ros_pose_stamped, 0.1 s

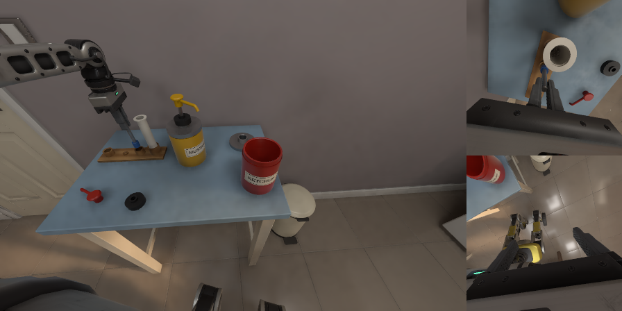R 231 -219 375, 0 0 -100, 6 -100 0, 110. L 495 480 146, 0 0 -100, -93 -36 0, 11. Base. Camera 120 17 444, 70 15 -70, 21 -98 0
right_pose: {position: {x: 0.2308, y: -0.2194, z: 0.3748}, orientation: {x: -0.999, y: -0.032, z: 0.001, w: 0.000}}
right_gripper: {position: 0.1100}
left_pose: {position: {x: 0.4947, y: 0.4802, z: 0.1458}, orientation: {x: 0.823, y: -0.567, z: 0.000, w: 0.000}}
left_gripper: {position: 0.0106}
base: {forward: 0.0000, left: 0.0000, turn_left: 0.000}

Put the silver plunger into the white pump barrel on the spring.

right_pose: {position: {x: 0.2309, y: -0.2192, z: 0.3747}, orientation: {x: -0.999, y: -0.032, z: 0.001, w: 0.001}}
left_pose: {position: {x: 0.4953, y: 0.4772, z: 0.1958}, orientation: {x: 0.823, y: -0.567, z: 0.000, w: 0.001}}
left_gripper: {position: 0.0000}
base: {forward: -0.0002, left: 0.0000, turn_left: 0.000}
